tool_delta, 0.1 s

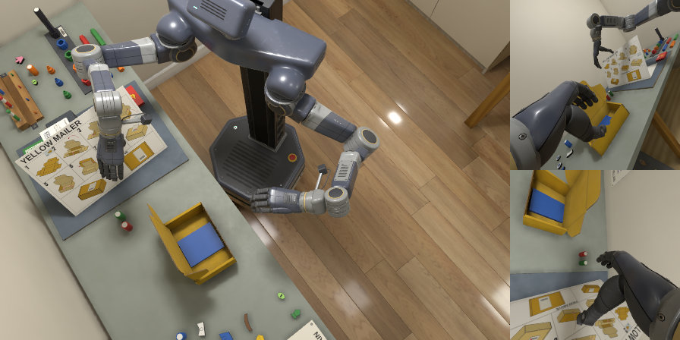R -491 1217 495, -24 95 21, -3 21 -98, 96, tips 15 -18 120, 21 111 121, 4 112 122, -12 112 119, -28 110 99. L -38 1260 358, -57 82 6, 81 57 -9, 49, tips 14 -15 124, 21 -79 125, 4 -79 125, -13 -79 122, -27 -82 110. Base. Camera 2372, -5 94 34, 100 5 0

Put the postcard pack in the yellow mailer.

R447481502493504508500t500502500i500499500m500500500r500500500l500499500 L500499500500500500501t500499500i500500500m500500500r500500500l500501500 B500500500
